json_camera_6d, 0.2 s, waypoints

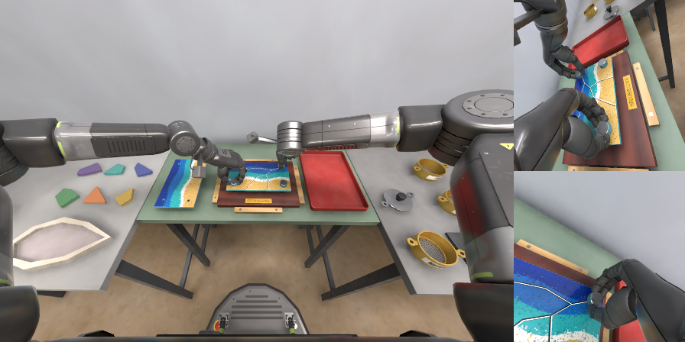R 92 -27 633, 1 67 75, 22 -73 65, 18, tips 15 30 124, 24 63 126, 6 63 125, -10 40 61, -21 39 55. L -79 33 579, -1 66 75, -94 25 -24, 17, tips 14 -30 124, 25 -61 126, 6 -61 125, -10 -40 61, -21 -40 55. Base. Head 0 46. Camera 524, 0 -66 -75
{"right": {"position": [0.092, -0.027, 0.633], "rotation": [-0.976, -0.159, 0.149, 0.218, -0.730, 0.648], "gripper": 0.018, "thumb": [0.015, 0.030, 0.124], "index": [0.024, 0.063, 0.126], "middle": [0.006, 0.063, 0.125], "ring": [-0.010, 0.040, 0.061], "little": [-0.021, 0.039, 0.055]}, "left": {"position": [-0.079, 0.033, 0.579], "rotation": [0.346, 0.704, -0.620, -0.938, 0.254, -0.236], "gripper": 0.017, "thumb": [0.014, -0.030, 0.124], "index": [0.025, -0.061, 0.126], "middle": [0.006, -0.061, 0.125], "ring": [-0.010, -0.040, 0.061], "little": [-0.021, -0.040, 0.055]}, "base": [0.000, 0.000, 0.000], "head": [0.000, 0.806]}

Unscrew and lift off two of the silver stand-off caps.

{"right": {"position": [0.092, -0.028, 0.632], "rotation": [-0.998, 0.049, -0.047, -0.068, -0.745, 0.664], "gripper": 0.003, "thumb": [0.015, 0.041, 0.121], "index": [0.022, 0.055, 0.123], "middle": [0.006, 0.058, 0.123], "ring": [-0.010, 0.040, 0.058], "little": [-0.021, 0.039, 0.053]}, "left": {"position": [-0.078, 0.034, 0.579], "rotation": [0.598, 0.601, -0.530, -0.801, 0.442, -0.403], "gripper": 0.001, "thumb": [0.017, -0.048, 0.119], "index": [0.023, -0.051, 0.122], "middle": [0.006, -0.054, 0.122], "ring": [-0.010, -0.040, 0.058], "little": [-0.021, -0.040, 0.053]}, "base": [0.000, 0.000, 0.000], "head": [0.000, 0.806]}
